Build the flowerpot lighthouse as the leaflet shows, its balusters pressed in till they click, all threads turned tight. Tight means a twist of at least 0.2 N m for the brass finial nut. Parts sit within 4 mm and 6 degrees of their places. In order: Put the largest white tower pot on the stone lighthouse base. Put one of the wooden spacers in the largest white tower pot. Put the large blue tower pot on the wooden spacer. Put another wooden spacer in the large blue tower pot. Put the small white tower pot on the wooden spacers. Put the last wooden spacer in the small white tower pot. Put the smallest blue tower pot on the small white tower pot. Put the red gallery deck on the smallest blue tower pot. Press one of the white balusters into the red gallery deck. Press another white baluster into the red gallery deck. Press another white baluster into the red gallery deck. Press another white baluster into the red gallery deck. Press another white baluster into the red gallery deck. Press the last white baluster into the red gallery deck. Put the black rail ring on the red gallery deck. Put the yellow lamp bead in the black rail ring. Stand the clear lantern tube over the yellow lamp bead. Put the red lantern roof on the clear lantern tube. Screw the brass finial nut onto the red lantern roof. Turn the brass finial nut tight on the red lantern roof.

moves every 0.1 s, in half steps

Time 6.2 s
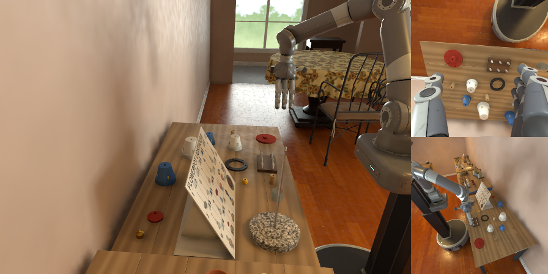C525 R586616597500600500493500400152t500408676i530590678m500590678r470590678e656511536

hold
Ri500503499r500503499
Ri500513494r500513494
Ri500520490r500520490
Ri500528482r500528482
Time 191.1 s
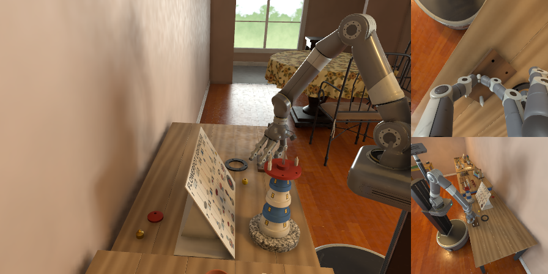C525 R578678566493600496414492450005t500484675i530608670m500512678r470607670e628531532

R500498500i500494504r500492504
R500486500i500493504r500495503
R499472498500502500500r500500499
R496458489500506500500i500498501r500498501
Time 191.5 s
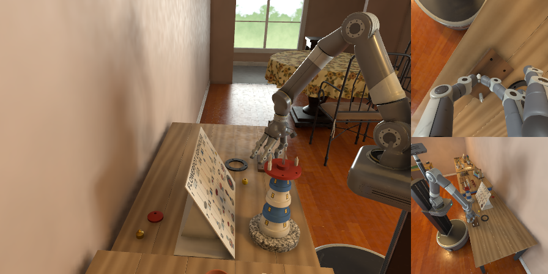C525 R577674566493600496413492451005t500484675i530601674m500512678r470602673e630529530

R491448477499510498500i500498501r500497501
R486436462497514499500i500498501r500495502
R482428450497518499500
R481426441496520498500r500496502
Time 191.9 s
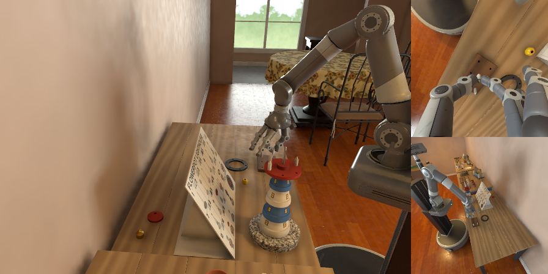C525 R574659557493600496408492461005t500484675i530599675m500512678r470597675e636523519

R479428433496520498500
R481432428497520499500
R482434422497520499500
R481438421497520499500
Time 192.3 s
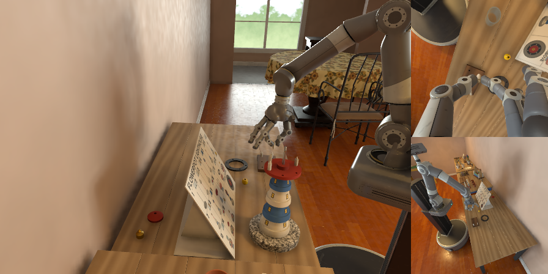C525 R571646543493600496404492474005t500484675i530599675m500512678r470595677e644518507

R480442419497518499500
R482444418497518499500
R483444417497518499500
R482444415497518499500
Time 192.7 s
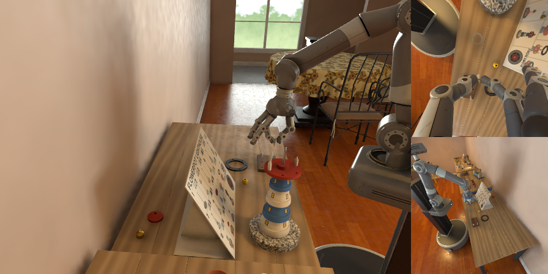C525 R566632522493600496401492491005t500484675i530599675m500512678r470595677e653516498

R482444415499518498500
R484446414500516500500
R486446413500516500500
R486446413498516501500
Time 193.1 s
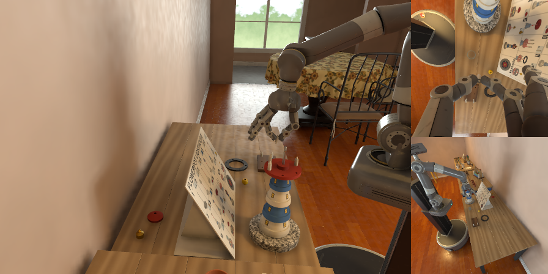C525 R563619503492600497400492504005t500484675i530599675m500512678r470595677e659515492

R484448414497516499500
R484448414499516498500
R486452410500516500500
R488458409500514500500
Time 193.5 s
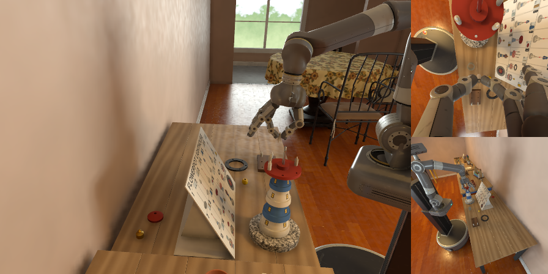C525 R560608483492600498402492516005t500484675i530599675m500512678r470595677e661515490

R490466413502512499500
R493484418502510499500
R498502427502506499500
R502516445502502499500
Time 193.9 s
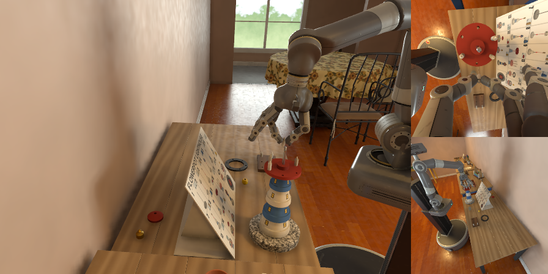C525 R559606466493600501403493523005t500484675i530599675m500512678r470595677e658515489

R502528464502500499500
R500528481
R500524493
R500512500
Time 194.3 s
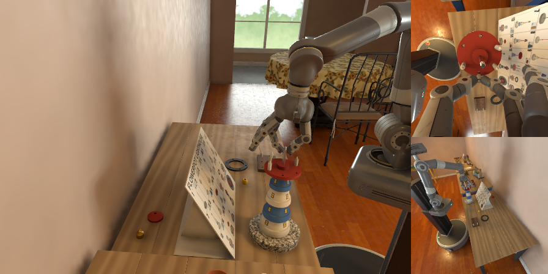C525 R559611462493600502403493522005t500484675i530599675m500512678r470595677e655515490

R501504502
hold
hold
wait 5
R498502501499500498500t500519491m500470484r500502499
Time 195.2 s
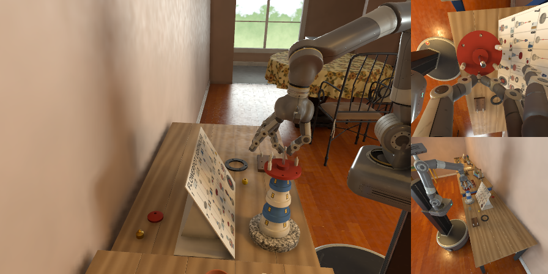C525 R559612462493600502403493522005t500484675i530599675m500512678r470595677e655515490

R496506500499500494500t500526486m500461476
R496508500498500492500t500527486i500499500m500460475r500501499
R497508499
R500506500i500499500r500499500
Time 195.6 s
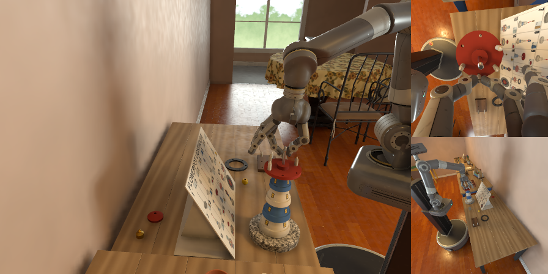C525 R559613462497600501403497523003t500485675i530598675m500512678r470596676e651516491

R500506500i500497501m500459475
R500508500
R500508500
R500506500
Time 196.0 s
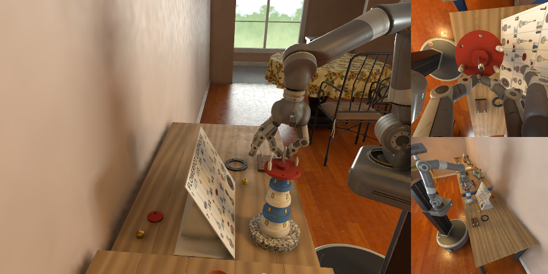C525 R559615462497600501403497523003t500485675i530595676m500512678r470595676e651516491

R500504500
hold
hold
hold
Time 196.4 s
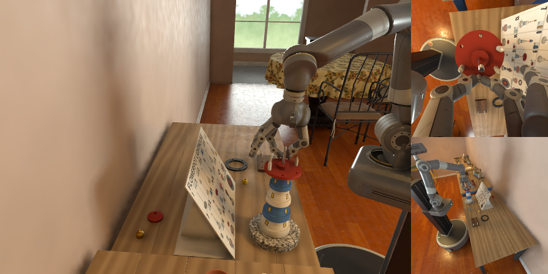C525 R559615462497600501403497523003t500485675i530595676m500512678r470595676e650516491

R501506502497500499500
R502514503494500501500
R500520504492500502500
R502522503491500501500
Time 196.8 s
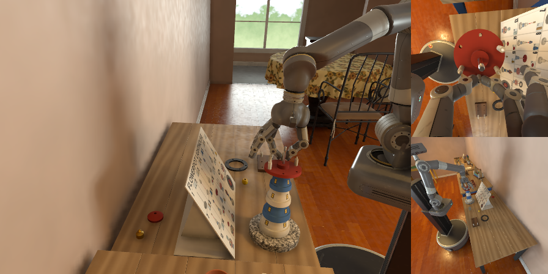C525 R559617463495600496403496523003t500486674i530595676m500512677r470595676e651516491

R501520502493500500500
R501518502496500500500
R501516502
hold
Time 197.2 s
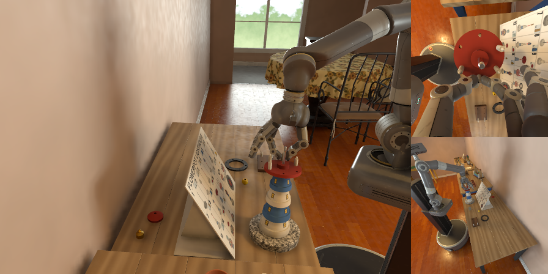C525 R559617463494600493403496523003t500486674i530595676m500512677r470595676e652516491

hold
hold
hold
R501502497509500495500t500515493m500473487
R500490496516500495500t500503499m500495498
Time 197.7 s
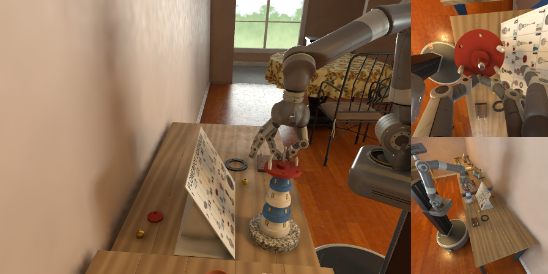C525 R559616463496600497403497523004t500485674i530595676m500512678r470595676e652516491

R500490496512500497500t500499500m500501500
R503492498t500498500m500502500
R500484500t500497499m500502499
R500472504499502498500t500494500i500505497m500507500r500505497
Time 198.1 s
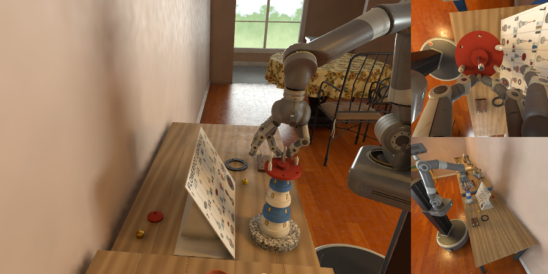C525 R559613462497600501403497523010t500482674i530595676m500515678r470595676e651516491

R502464522500508500500t500491501i500516491m500509500r500517491
R503466545501516502500t500494501i500520488m500507500r500520488
R504480570501526502500t500497501i500519488m500503500r500517490
R505498587500530500500i500515489r500513491
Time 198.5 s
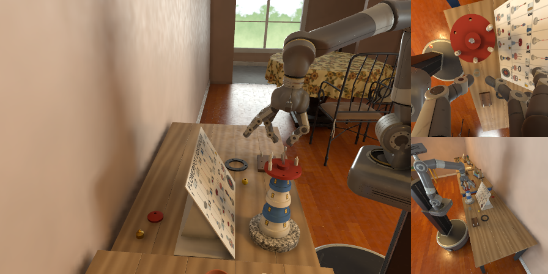C525 R559608474496600501407496537024t500476675i530616664m500523678r470615664e656515490

R504512597500528500500i500509493r500510493
R505522602501526502500i500506495r500507494
R505530602503522501500
R505534602503520501500i500502498
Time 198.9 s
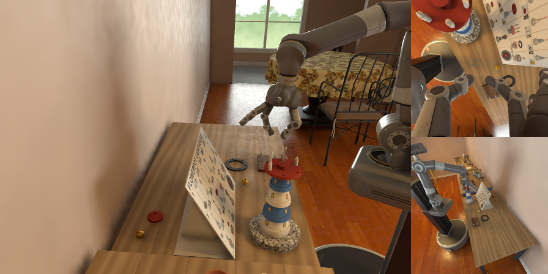C525 R560613496496600502416495554024t500476676i530623658m500523678r470624658e658515491

R505538602501520502500
R506536601501520502500i500501499
R505538599503518501500
R504542597503518501500
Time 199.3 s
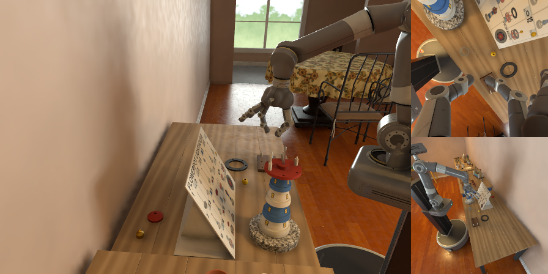C525 R561622519496600503425495565024t500476676i530624657m500523678r470624657e654515495

R506544596503518501500
R509544597503516501500
R510546596501514502500
R509550594501514502500
